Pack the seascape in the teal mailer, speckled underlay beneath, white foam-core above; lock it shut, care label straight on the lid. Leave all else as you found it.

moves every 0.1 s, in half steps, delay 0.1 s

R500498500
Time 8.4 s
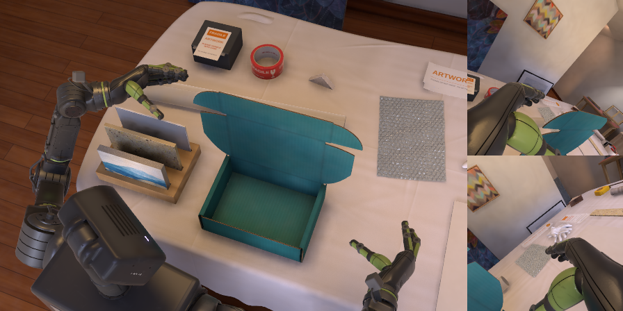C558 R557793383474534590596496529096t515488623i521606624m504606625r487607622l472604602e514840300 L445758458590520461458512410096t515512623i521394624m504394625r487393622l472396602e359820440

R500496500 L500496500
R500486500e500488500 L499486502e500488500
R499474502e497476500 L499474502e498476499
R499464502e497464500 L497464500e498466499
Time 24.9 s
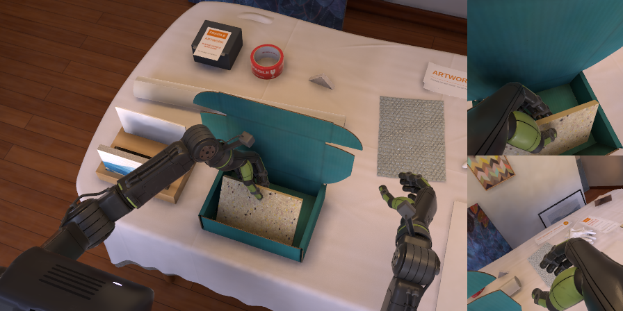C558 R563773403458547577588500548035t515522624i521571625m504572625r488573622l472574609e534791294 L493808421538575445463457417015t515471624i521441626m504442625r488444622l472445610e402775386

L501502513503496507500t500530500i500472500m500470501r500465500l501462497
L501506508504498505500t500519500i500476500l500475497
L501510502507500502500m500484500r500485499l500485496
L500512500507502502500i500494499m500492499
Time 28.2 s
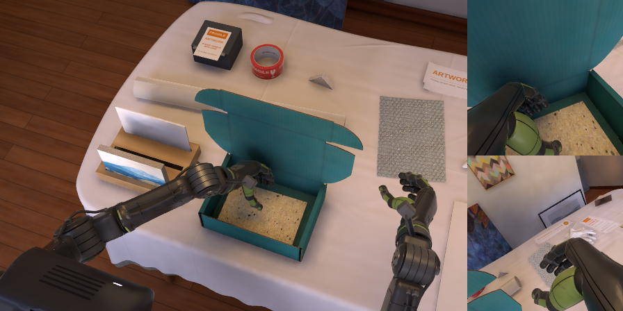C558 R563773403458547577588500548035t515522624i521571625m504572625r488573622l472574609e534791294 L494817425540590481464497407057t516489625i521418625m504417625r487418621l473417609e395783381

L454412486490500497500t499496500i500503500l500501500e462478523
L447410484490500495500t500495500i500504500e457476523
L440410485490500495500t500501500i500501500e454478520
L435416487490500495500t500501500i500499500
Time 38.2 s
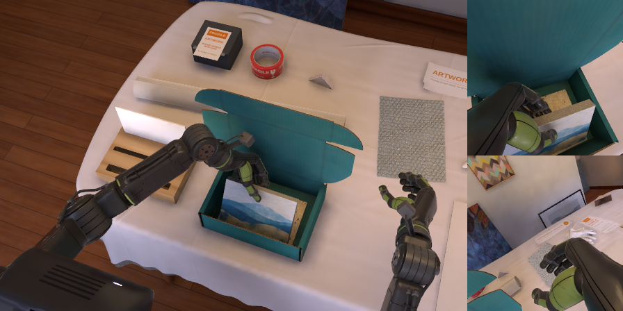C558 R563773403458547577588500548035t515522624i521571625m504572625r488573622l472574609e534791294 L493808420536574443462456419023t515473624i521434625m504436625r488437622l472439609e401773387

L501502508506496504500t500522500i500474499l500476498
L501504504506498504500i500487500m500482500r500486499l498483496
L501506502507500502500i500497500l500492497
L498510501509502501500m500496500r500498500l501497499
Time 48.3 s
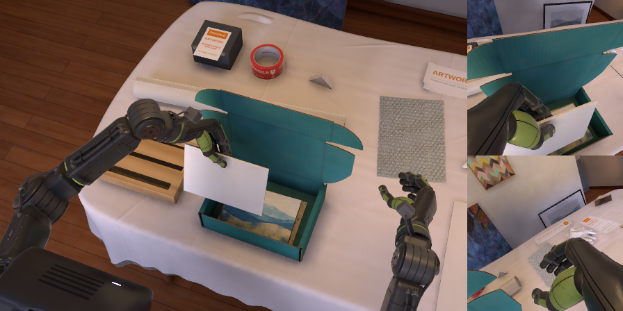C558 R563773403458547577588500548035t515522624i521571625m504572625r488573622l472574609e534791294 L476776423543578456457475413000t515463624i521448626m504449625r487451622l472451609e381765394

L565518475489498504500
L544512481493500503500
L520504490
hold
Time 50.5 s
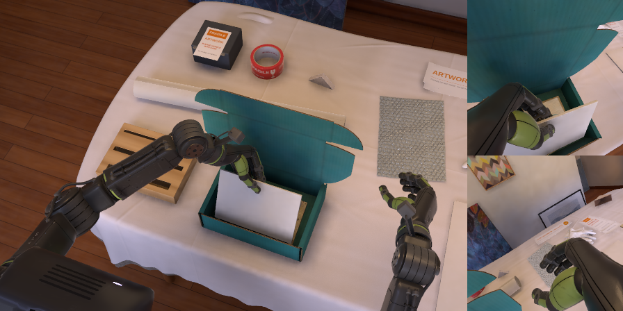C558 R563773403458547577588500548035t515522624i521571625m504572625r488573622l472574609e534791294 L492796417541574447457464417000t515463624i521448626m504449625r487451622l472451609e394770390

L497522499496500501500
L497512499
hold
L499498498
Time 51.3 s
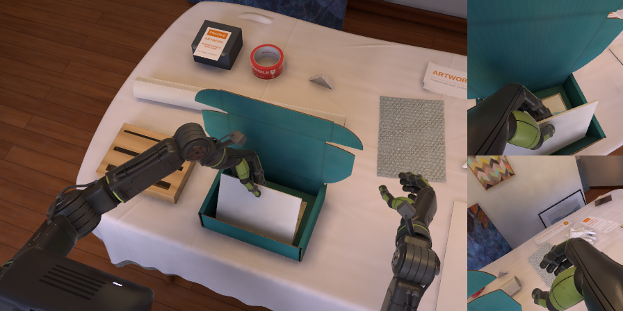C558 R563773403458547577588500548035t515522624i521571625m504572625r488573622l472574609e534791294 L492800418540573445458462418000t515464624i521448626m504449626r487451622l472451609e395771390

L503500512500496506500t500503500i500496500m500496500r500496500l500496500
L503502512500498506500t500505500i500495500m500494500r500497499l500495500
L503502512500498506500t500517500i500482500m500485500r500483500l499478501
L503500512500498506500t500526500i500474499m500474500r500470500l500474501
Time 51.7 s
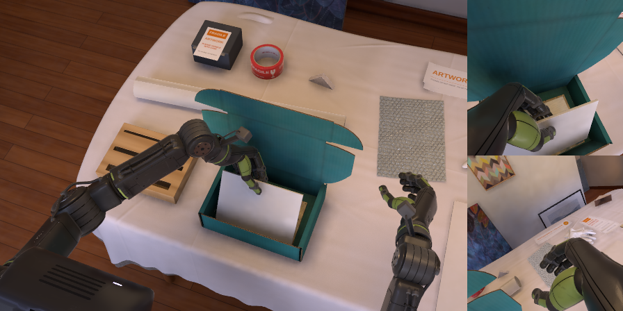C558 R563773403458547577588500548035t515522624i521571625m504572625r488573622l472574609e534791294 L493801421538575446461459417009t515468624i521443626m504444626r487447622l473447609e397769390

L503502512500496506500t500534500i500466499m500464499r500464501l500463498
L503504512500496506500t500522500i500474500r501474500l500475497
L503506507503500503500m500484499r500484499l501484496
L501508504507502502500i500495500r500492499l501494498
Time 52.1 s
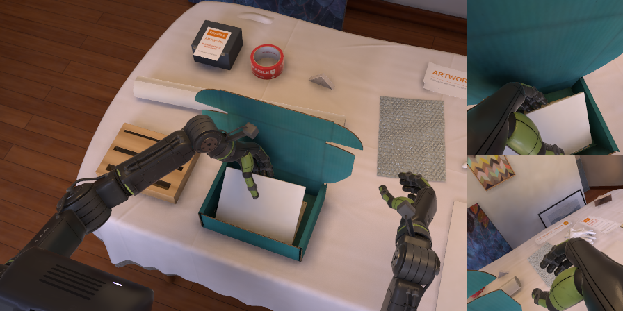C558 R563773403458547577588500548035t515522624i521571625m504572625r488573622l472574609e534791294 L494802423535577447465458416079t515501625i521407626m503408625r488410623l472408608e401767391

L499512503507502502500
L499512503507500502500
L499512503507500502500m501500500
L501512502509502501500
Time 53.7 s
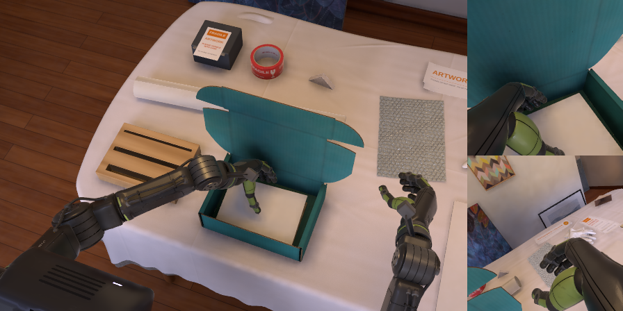C558 R563773403458547577588500548035t515522624i521571625m504572625r488573622l472574609e534791294 L495819425538589475462490408083t515502625i521405626m504404625r487404622l473405607e396777385

L497514499507500497500
L498506501509500496500e496502500
L499502503509500496500
L500500504509500496500
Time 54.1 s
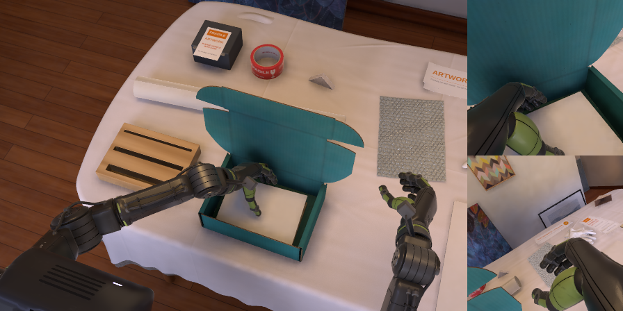C558 R563773403458547577588500548035t515522624i521571625m504572625r488573622l472574609e534791294 L495822425540590480461497408083t515502625i521405626m504404625r487404622l473405607e394779384

hold
hold
hold
L497476499t500489500i500510500m500512501r500511500l500512502
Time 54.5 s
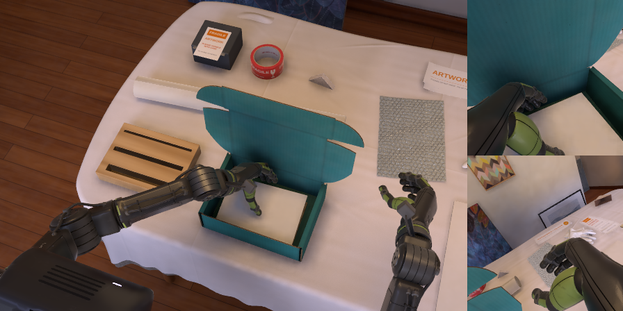C558 R563773403458547577588500548035t515522624i521571625m504572625r488573622l472574609e534791294 L495822426541590483461500408082t515502625i521405626m504405625r487404622l473405607e394780384

L497452499
L494436496t500489500i500509499m500512500r500511500l500511501
L489430494496500500500t500490500i500509500m500512500r500512500l499510500
L473426491488498496500t500490500i500511500m500512500r500512500l499505500
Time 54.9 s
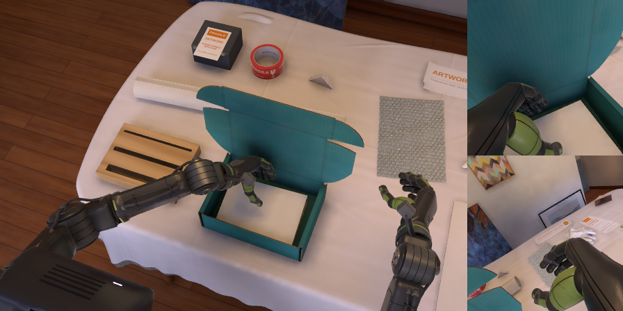C558 R563773403458547577588500548035t515522624i521571625m504572625r488573622l472574609e534791294 L495812426541590483462500408059t515491625i521415625m504418626r487416622l473418609e393778386

L454426488480496493500t500490500i500512500m500505500r500505500l500505500
L440426485472496489500t500497500i500505500m500504500r500505500l500503500e444482516
L431424482467498487500t500497500i500504500
L426426482466496485500t500500499l500501500
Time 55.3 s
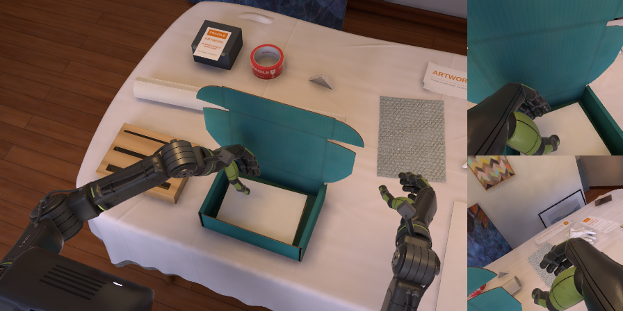C558 R563773403458547577588500548035t515522624i521571625m504572625r488573622l472574609e534791294 L485796422547583470464487408040t515481625i521427626m504427626r487426622l473425609e385774389

L425428484468494485500t500493499i500505499m500503499
L421434496475488484500t500498500i500500499m500500499
L418444510485480482500i500499500
L426466525495476483500
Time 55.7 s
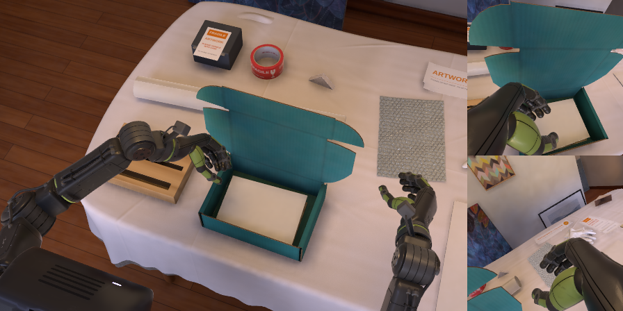C558 R563773403458547577588500548035t515522624i521571625m504572625r488573622l472574609e534791294 L469781420559570459469473409033t515478624i521430625m504429625r487428622l473426609e370772389

L438480533504472483500
L446490538511470485500
L449494539514470486500
L451494539514470486500
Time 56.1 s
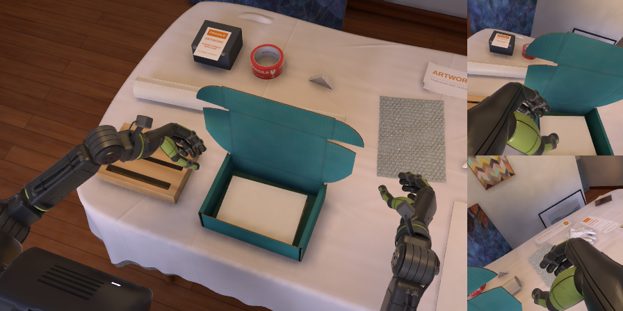C558 R563773403458547577588500548035t515522624i521571625m504572625r488573622l472574609e534791294 L456777429574563476486480403036t515479624i521428626m504428625r487428622l473426609e357773384

L451494539515470488500
L451496539515470488500e469512471
L451496540514468486500e474514472
R498498501 L454496542514468486500
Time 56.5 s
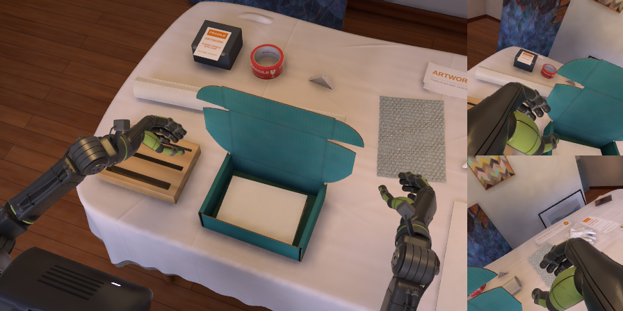C558 R563773403458547577588500548035t515522624i521571625m504572625r488573622l472574609e534791294 L446776438582557501507491401036t515479624i521428626m504428625r487428622l473426609e349776377

R494502507500498500500 L459498544514472486500
R484510525503492501500 L482504554512482487500
R474518544503488503500 L511512562510494487500
R469526557503486503500 L536514563506504489500
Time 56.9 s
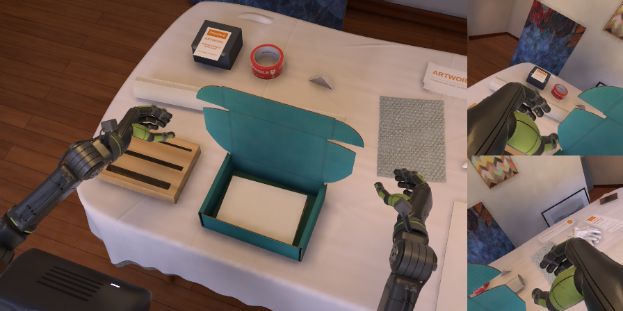C558 R561774407454546576586500551035t515522624i521571625m504572625r488573622l472574609e534791296 L441776450586547520523499403036t515479624i521428626m504428625r487428622l473426609e348781372

R467526558505484502500 L547516555503512492500
R470522548505486502500 L544512541500514496500
R477514535503492501500 L532508528501512497500
R488504518503496501500 L518500514
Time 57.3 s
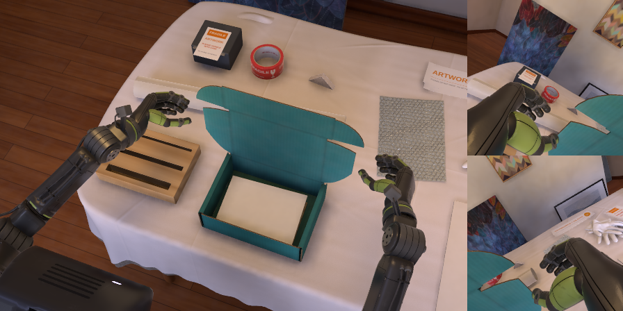C558 R554780419446543572580500560035t515522624i521571625m504572625r488573622l472574609e532791304 L450780462590543513515499401036t515479624i521428626m504428625r487428622l473426609e357780378

hold
R499496498500500500500
hold
R499498498 L499500498
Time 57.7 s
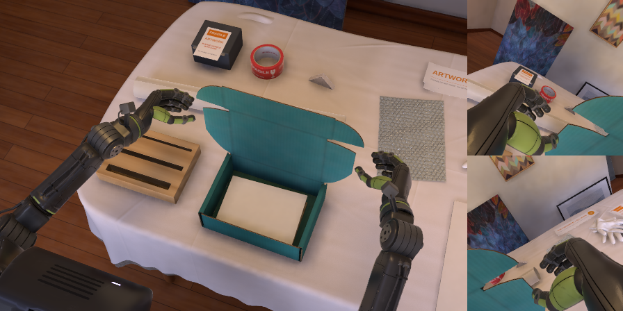C558 R553780421445542572579500561035t515522624i521571625m504572625r488573622l472574609e531790306 L451780463590542512513500401036t515479624i521428626m504428625r487428622l473426609e359779380

hold
L501500497
L501500497
hold
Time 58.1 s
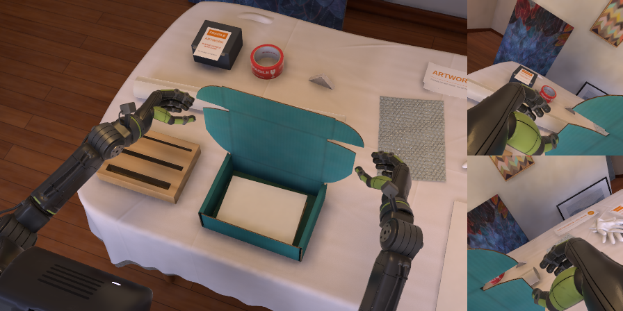C558 R553780421445542572579500561035t515522624i521571625m504572625r488573622l472574609e531790306 L452780463590542512513500401036t515479624i521428626m504428625r487428622l473426609e359779380

hold
hold
R485498510t500505500i500496500m500495500r500495500l500495500 L516500496t500495500i500505500m500504501r500506500l500505500
R471496520 L534500493
R464496523t500505500i500496500m500495500r500495500l500495500 L541500490t500495500i500506500m500505500r500506500l500505500
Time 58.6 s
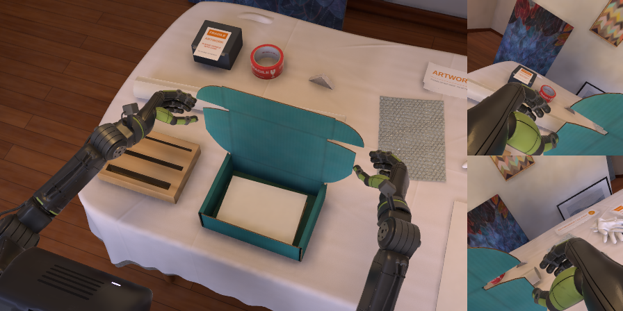C558 R551780422445542572579500561030t515524624i521570625m504569625r488570622l472572609e531790307 L454781462590542512513500401031t515476625i521430626m504430625r487431622l473428609e360780380

R460498518t500504500i500496500m500495500r500495500l500495500 L540498487t500495500i500506500m500506500r500506500l500505500
R458498514t500504500i500496500m500495500r500495500l500495500 L538496481t500496500i500506500m500506500r500506500l500505500e527506502
R465498509t500504500i500495500m500495500r500495500l500495500 L533496481t500496500i500506500m500505500r500506500l500505500
R479498506t500504500i500495500m500495500r500495500l500495500 L519496488t500496500i500506500m500506500r500506499l500505500
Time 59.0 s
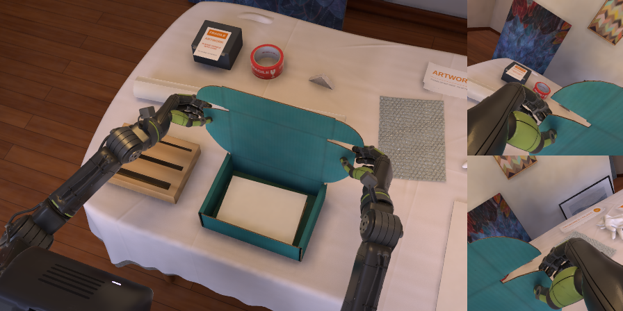C558 R543780426445542572579500561019t515530624i521565625m504563626r488564622l472565609e527792310 L463781460590542512513500401019t515471625i521438626m504437626r487438622l473434609e367782380

R492500501t500504500i500495500m500495500r500495500l500495500 Lt500495500i500506500m500506500r500506499l500505500
Rt500504500i500495500m500494500r500495500l500495500 Lt500495500i500506500m500506500r500506500l500505500
Rt500499500i500495500m500494500r500494500l500494500 Lt499500500i500506500m500506500r501500500l500505500
Ri500495500m500494500r500499500l501494500 Li500506500m500506500r500499500l500505500
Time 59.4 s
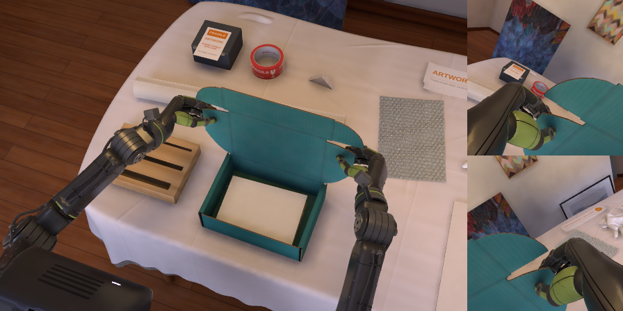C558 R541780427445542572579500561009t515533625i521558625m504557626r487559622l472559609e525792311 L464781459590542512513500401008t515467625i521445626m504444626r487443622l472440609e369783380

Ri500495500m500495500l501495500 Lt500497499i500502499m500501499r500502499l500508500
Ri500495500 Lt500492498i499503498m500500499r500502499
Rt500504499i500499499m500499499r500498499l500496500 Lt501487497i499504498m500500499
Rt501508498i500498498m500498498 L499496498t501486496i499504498m500501499r501502499
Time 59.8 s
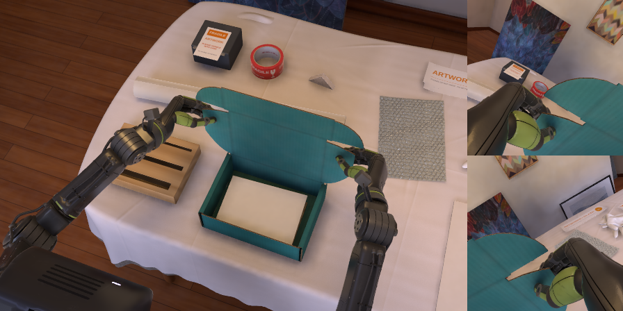C558 R541780427445542572579500561006t515531624i521553626m504552626r487558622l473554609e525792311 L464781459590542512513500401004t515466624i521449625m504446625r487443622l472448609e369783380

Rt501511497i500498498l500497500 L497494499m500502499
Rt501509498m500497498 Li500505498m500503499l500501500
R499496498i500498500m500496498r500498499
Rt501509498m500495498
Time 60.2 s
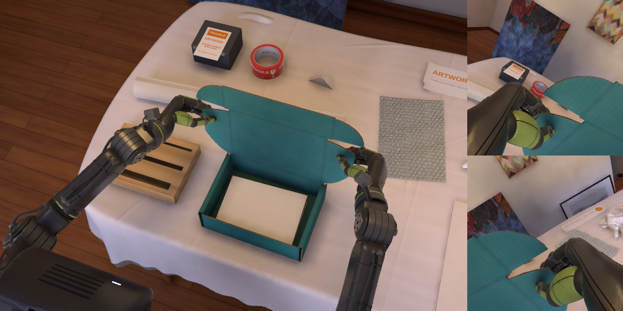C558 R541780427445542572579500561002t515535624i521551624m504552625r487557622l472551610e525792311 L464781459590542512513500401001t515464624i521449624m504447625r488443622l472449609e369783380

Ri500497499
R496498489500504500500t501510497i499496499m501494498l500498500 L495496491500496500500
R488498475500510500500 L490498474500490500500
R480498465501514502500 L487498462501486497500
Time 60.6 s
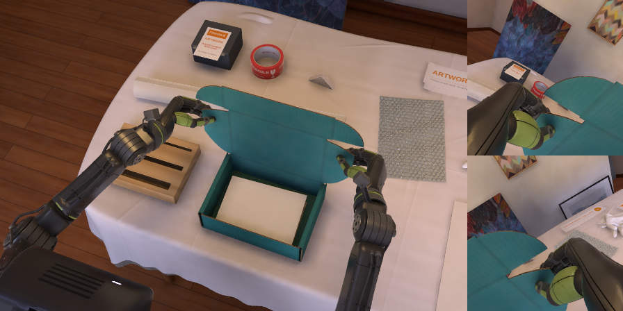C558 R540780426446542573580500560001t515535624i521550624m504552626r487557621l472549610e525793310 L464781458590542514515500401001t515464624i521450624m504447625r488443622l472450609e369783380

R476500460503516501500t500511497i500497499 L489498455501484497500
R472502462503520501500m500494497 L493502454499480498500
R470504467503524501500 L500504455499476496500
R465506471503526501500e438528484 L506504455500474496500
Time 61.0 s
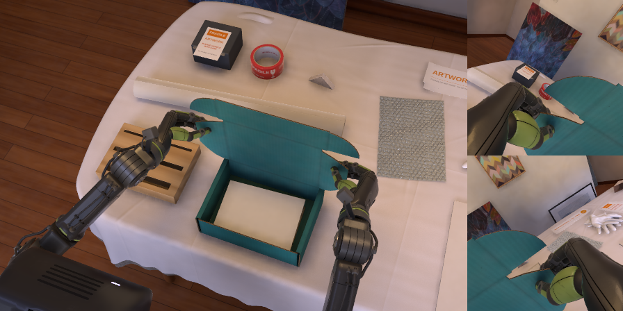C558 R536780418457541580588499548000t514536624i521550624m504552626r487558622l472548610e516800305 L461781449587541526529500404001t514464624i521450624m504446625r488441622l472450609e370791371

R458508476503528503500e439524481 L512506453500472496500
R455510477503528503500e436522484 L517510450500470496500t503491498m500504498r500505498e554536447
R454512481503526503500t501508498i500495498m501492497l500501500e433518488 L520512453502472495500e546526458
R454514486505524502500e435514489 L525512454502476495500e535516469
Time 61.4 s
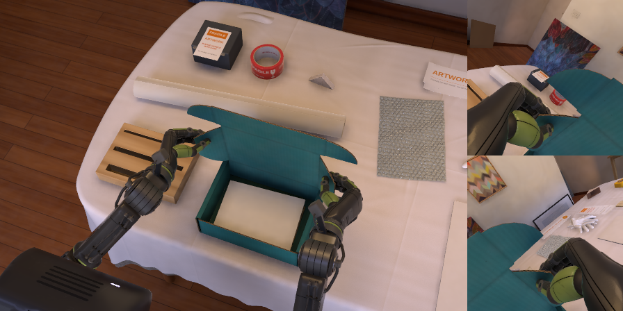C558 R530782412475538589596499527000t515538624i521552625m503553626r487556621l472547609e503805300 L461782441580538546549500413000t515461623i521448625m504445625r488442622l472451609e379800360

R453516488505522502500e441510487 L528516457500480496500i499509497m500506497r500502499l500498501e530510478
R454520488505518502500e450508481 L528520457502482495500t502494498i499508497l500496501e521508483
R459524488505514502500e461508477 L525522460504486494500t501494498m500505498l501499500e512506487
R461528487507510502500e472506468 L521526462504490494500m500503499e501504491
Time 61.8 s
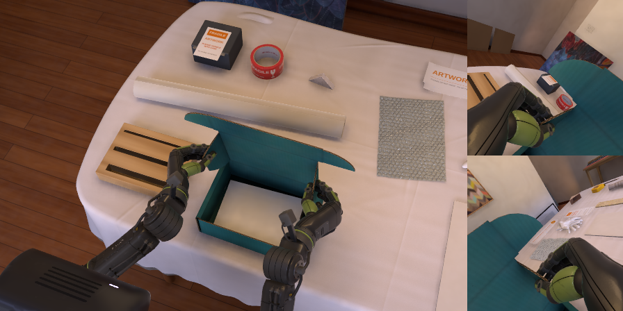C558 R523784409490534594599499511000t516537624i522552625m504551626r487555621l472549609e491808297 L464784433573533559563500422000t516462624i521447625m504447624r487445621l472450609e385803354

R463532487510504503500t498508497m501494497e483506462 L516532464504494494500e492502495
R466538485508500503500m501495497e495504455 L513536467504500494500m501503499e483504489
R470542484508496503500e510504453 L507540469504504494500e479508480
R475544486507494502500m500492496e518502452 L506544472502506495500e478508476
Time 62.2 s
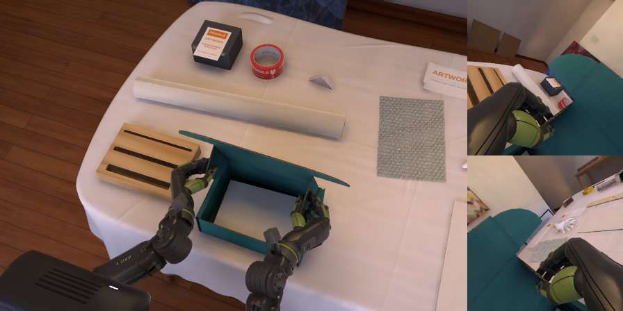C558 R518788404496526596600499504004t515536624i522555626m505554627r487555621l472549609e486809289 L464789426571526566568501427002t515462624i521445626m504445626r487444621l473450609e383804352

R480546486505492502500e525500454 L504546477500506496500e476506477
R484544487503492503500t502508498i498489496e531496458 L501546480500508496500e476506473
R491544488501492504500e537496462 L499544486499508496500e478508470
R493534494501492502500e533496474 L498534490499508498500
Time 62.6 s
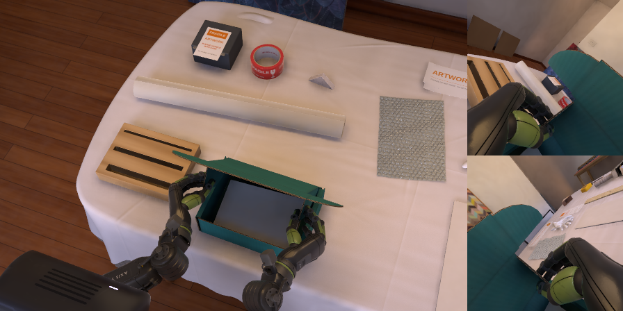C558 R516796399495521598600499505004t513536624i522556626m504554627r487555621l472549609e490809279 L462796421572520566567501426003t515462624i521444626m505445626r487444621l473450609e377805346

R494520500 L504522494498506501500
Rt504508498
hold
hold
R493506505t502504499i499495498m500495498e516498498
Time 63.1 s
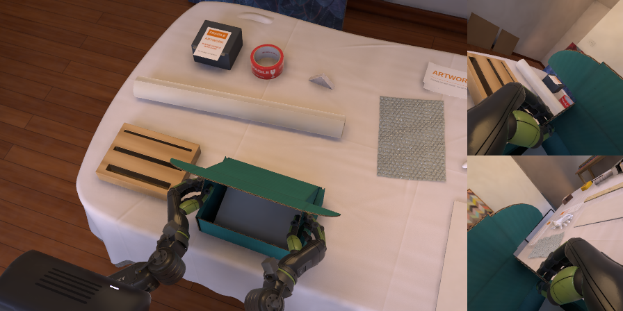C558 R516798397494520598600499506004t513536624i521555626m504554627r487555621l472549609e493808275 L461798420573519565566501425002t514462624i521445626m505445626r487444621l473450609e375806343

R494506500t499500500i500499500m500499500e521496494
R491504493t500498500i500502500m500502500r500502500l500502500e516496487 Lt503493498i499511496m500505497
R490502480t500496500i500504500m500504500r500505500l499504500
R489498461t501490500i500514500m500513500r500510500l500513500 L508506499
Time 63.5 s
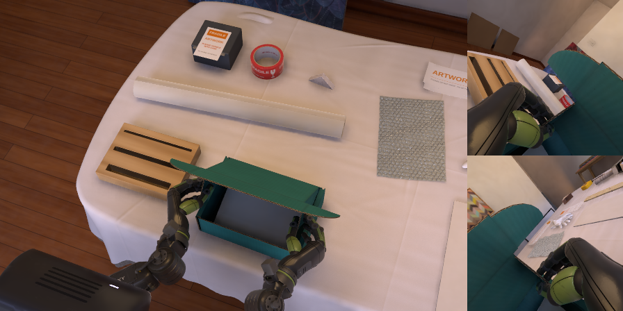C558 R516799396494520598600499507007t513534624i521557627m504556628r487555621l472549609e495808274 L461799421573519565566500425002t514462624i521445626m505445626r487444621l473450609e375806343

R494494446497498499500t501478500i500520498m501523497r500522501l500530500 Li499511496
R512490444494498490500t501469500i499533497m501532496r500527501l501532501 Li499512495
R537484451492498480500t501471500i500529499m500529498r500530500l500529498e546480452
R563480458488500470500t501483500i500518500r500520500l500520496e571474462
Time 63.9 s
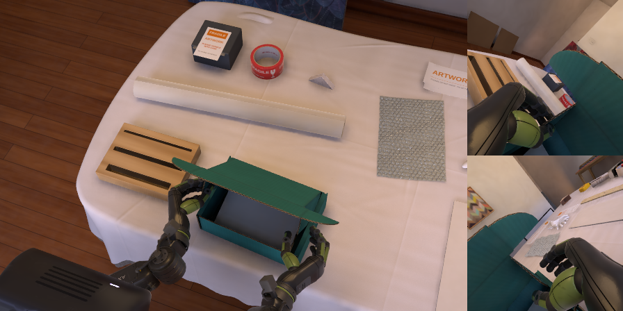C558 R516798386493523597600496508050t514514625i521579625m505579626r487577622l471577611e496806263 L461799421574520564566500425001t515462624i522446626m504446625r487444621l473450609e375806343

R581476464483500462500l500512496e586466467 Lt502493498i498510496
R586470467479498457500r500504500l501507497e595456467
R581464471477496453500e600444470
R559450486477488451500e609430481
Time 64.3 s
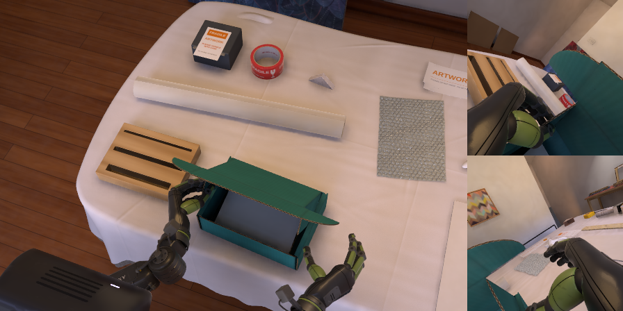C558 R532794377500536593595471511085t515497625i521597625m504597625r487597622l472597606e514798255 L461799421574520564566500425001t515462624i521447626m504447624r487444621l473450609e375806343

R535436501475480452500e616416495
R515426511474474454500e620400509 Li499511495m500503499
R503424518474472456500e615384520
R497422520474470456500e605370526
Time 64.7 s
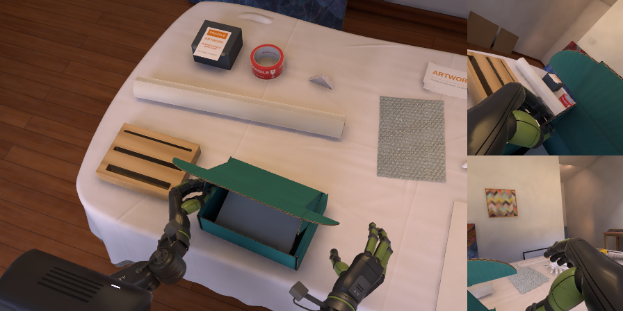C558 R542782376504552585577444531085t515497625i521597625m504597625r487597622l473595607e539780253 L462799421574520564566500425001t516462624i521447625m504447624r487444621l473450609e375806343

R495422521472468455500
R495422521472468455500
R495424519473470457500
R492432523474472461500
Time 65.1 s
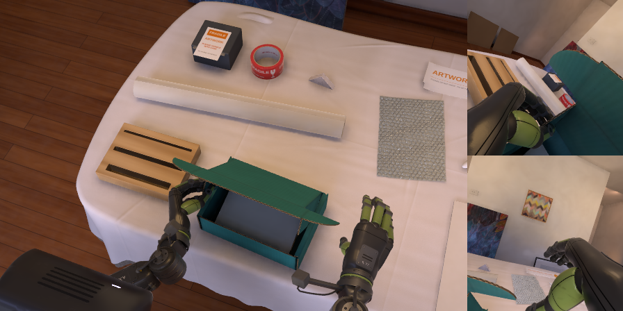C558 R542766380505567574545432558085t515497625i521597625m504597625r487597622l473595607e558751259 L462799421574520564566500425001t516463624i521447625m504447625r487444621l473450609e375806343

R481442529477474468500e511500539
R460462541481472478500e505546567
R439482552480472486500e503556595
R423494560480474493500e498550615
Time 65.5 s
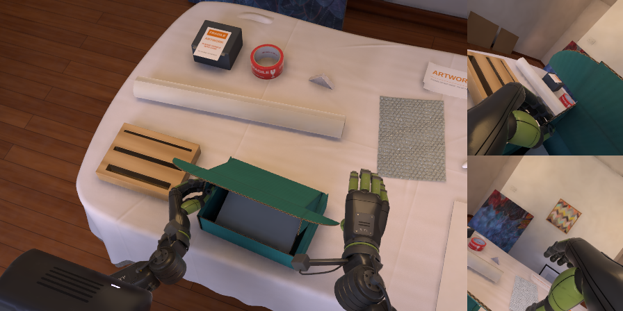C558 R537755386508578562515437577085t515497625i521597625m504597625r487597622l473595607e561747269 L462799421574520564566500425001t516463624i521447625m504447625r487444621l473450609e375806343

R415502563481476497500
R413506564483476500500
R418508560485478500500
R430508547487482501500
